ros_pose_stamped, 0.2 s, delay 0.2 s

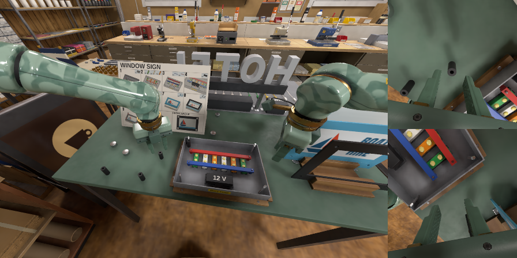R 418 -259 122, 1 0 -100, 85 -53 1, 39. L 476 130 66, 0 0 -100, 37 -93 0, 36. Base. Head 0 44. Camera 180 0 449, 72 0 -69, 0 -100 0
right_pose: {position: {x: 0.4180, y: -0.2594, z: 0.1215}, orientation: {x: 0.876, y: 0.483, z: 0.003, w: 0.002}}
right_gripper: {position: 0.0390}
left_pose: {position: {x: 0.4755, y: 0.1296, z: 0.0661}, orientation: {x: 0.983, y: 0.186, z: -0.002, w: 0.001}}
left_gripper: {position: 0.0362}
base: {forward: 0.0000, left: 0.0000, turn_left: 0.000}
head: {pan: 0.001, tilt: 0.768}

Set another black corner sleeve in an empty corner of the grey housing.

right_pose: {position: {x: 0.4183, y: -0.2593, z: 0.1214}, orientation: {x: 0.876, y: 0.483, z: 0.003, w: 0.002}}
left_pose: {position: {x: 0.4775, y: 0.1315, z: 0.0415}, orientation: {x: 0.983, y: 0.186, z: 0.002, w: 0.001}}
base: {forward: -0.0001, left: -0.0001, turn_left: 0.000}
